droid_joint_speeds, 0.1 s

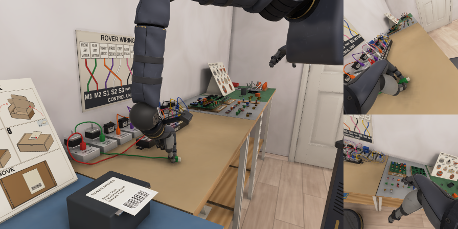R joints 86 82 -90 117 99 -46 14, 466 -274 290, -13 32 -94, 92 39 0, 96, tips 15 -12 123, 21 106 124, 4 106 125, -13 107 122, -28 104 102. L joints -30 94 -58 89 42 50 22, 178 479 18, 3 -27 -96, -83 54 -17, 3, tips 15 -34 125, 16 -59 126, 7 -44 74, -10 -41 66, -21 -39 60. Torso joints 813. Base. Camera -440 760 335, 88 -39 -25, -40 -92 2

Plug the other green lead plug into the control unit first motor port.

[0.00, 0.00, 0.00, 0.01, -0.01, 0.00, 0.01, 0.00, 0.000, 0.000, 0.000, 0.000, 0.000, 0.000, 0.000, 0.000, 0.000, 0.000, 0.000, 0.000, 0.000, 0.000, 0.000, 0.00, 0.00, 0.00, -0.01, 0.00, 0.00, 0.00, 1.00, 0.000, -0.009, -0.008, -0.001, 0.012, -0.007, 0.000, 0.000, 0.000, 0.000, 0.000, 0.000, 0.000, 0.000, 0.000, 0.000, 0.000, 0.000, 0.00]
